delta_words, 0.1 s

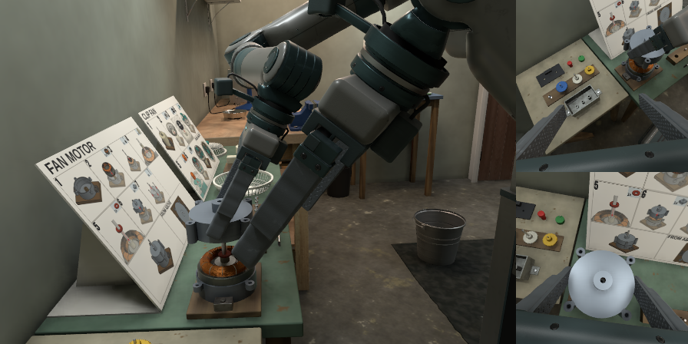R -78 255 581, -49 87 0, -1 0 100, 105. L 16 168 362, -51 82 27, 48 0 88, 128. Base. Camera 403, -2 30 95, 100 5 0

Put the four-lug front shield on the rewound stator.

R down 3 away 1 tipaway 0 close 12 L right 0 tipaway 0 B500500500
